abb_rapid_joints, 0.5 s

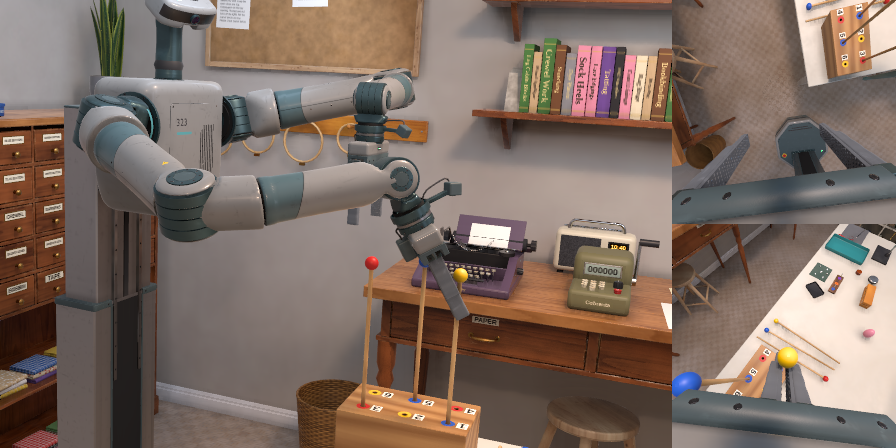R joints 74 35 -67 79 -112 71 -168, 823 -212 321, 44 23 -87, 47 -88 0, 7. L joints 106 33 -97 118 -77 86 -97, 509 119 404, 0 0 -100, 0 -100 0, 128. Torso joints 849. Camera 1140 -1491 705, -39 90 -19, 91 41 5
T_ROB_R: MoveAbsJ [73.9,34.9,-66.7,78.8,-112.1,71.2,-167.9], vmax, fine, tool0;
T_ROB_R: g_MoveTo 6.6;
T_ROB_L: MoveAbsJ [106.0,33.5,-97.0,118.1,-77.5,85.5,-96.7], vmax, fine, tool0;
T_ROB_L: g_MoveTo 128.0;
Set_torso [849.1];

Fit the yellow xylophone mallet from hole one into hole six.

T_ROB_R: MoveAbsJ [77.1,35.0,-66.1,79.3,-110.3,74.4,-167.5], vmax, fine, tool0;
T_ROB_R: g_MoveTo 0.0;
